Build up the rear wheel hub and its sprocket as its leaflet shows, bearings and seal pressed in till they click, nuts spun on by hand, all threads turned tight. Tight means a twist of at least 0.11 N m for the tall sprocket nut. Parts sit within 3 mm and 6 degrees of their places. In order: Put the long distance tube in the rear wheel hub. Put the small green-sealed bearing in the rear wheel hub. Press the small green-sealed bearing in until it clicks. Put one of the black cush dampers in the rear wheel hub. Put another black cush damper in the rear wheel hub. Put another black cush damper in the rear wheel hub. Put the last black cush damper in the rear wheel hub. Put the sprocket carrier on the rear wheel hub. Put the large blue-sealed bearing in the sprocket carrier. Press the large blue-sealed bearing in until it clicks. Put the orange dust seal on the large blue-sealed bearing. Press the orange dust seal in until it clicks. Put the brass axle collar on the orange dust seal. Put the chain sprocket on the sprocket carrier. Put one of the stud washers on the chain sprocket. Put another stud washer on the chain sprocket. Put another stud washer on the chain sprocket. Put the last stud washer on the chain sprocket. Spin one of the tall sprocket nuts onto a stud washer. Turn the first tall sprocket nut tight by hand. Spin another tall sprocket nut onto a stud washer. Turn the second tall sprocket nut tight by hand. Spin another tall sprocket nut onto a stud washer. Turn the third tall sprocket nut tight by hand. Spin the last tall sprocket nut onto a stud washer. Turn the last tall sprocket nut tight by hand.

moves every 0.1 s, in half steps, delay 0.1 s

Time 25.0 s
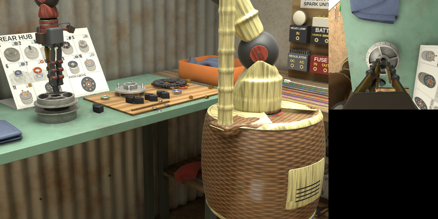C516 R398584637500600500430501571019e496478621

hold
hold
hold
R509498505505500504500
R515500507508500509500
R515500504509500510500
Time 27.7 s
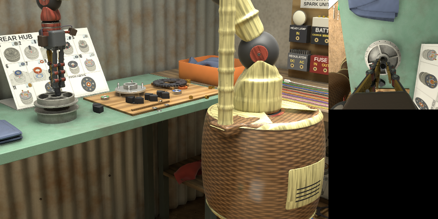C516 R399587638500600500430500571019e496479622

R504530501
R504536501
R504542501
R505544504
R508536506
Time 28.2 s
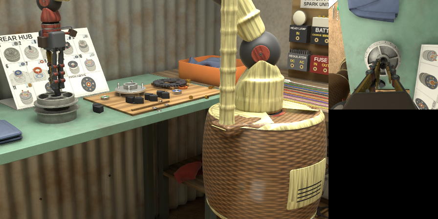C516 R398589637499600500430499571019e494481622

R514524509
R515512507
hold
hold
R511476506
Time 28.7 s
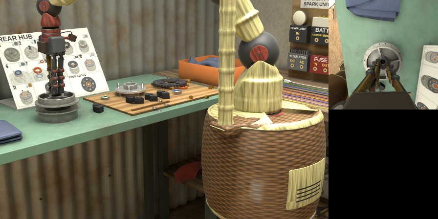C516 R398591637499600499430499571019e495480622

R511446506
R507446504
R505472497
hold
hold
